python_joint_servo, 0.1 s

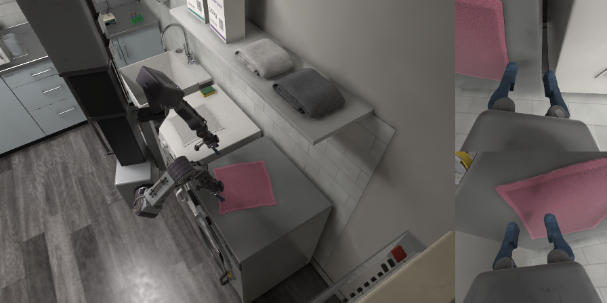R joints 142 1 38 127 32 0 21, 356 -101 950, 35 -1 -93, 1 100 0, 42. L joints 149 -3 3 129 1 1 4, 378 207 950, 35 1 -93, 0 100 1, 42. Torso joints 484. Base. Camera 339 -914 2241, 6 64 -76, 98 -16 -7
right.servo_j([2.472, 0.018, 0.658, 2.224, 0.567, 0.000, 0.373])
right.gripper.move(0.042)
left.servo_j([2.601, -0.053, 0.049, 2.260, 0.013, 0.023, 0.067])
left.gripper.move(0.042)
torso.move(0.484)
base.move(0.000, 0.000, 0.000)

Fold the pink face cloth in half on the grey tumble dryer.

right.servo_j([2.406, -0.059, 0.594, 2.375, 0.621, 0.404, 0.515])
right.gripper.move(0.036)
left.servo_j([2.522, -0.224, 0.252, 2.387, 0.164, 0.429, 0.364])
left.gripper.move(0.037)
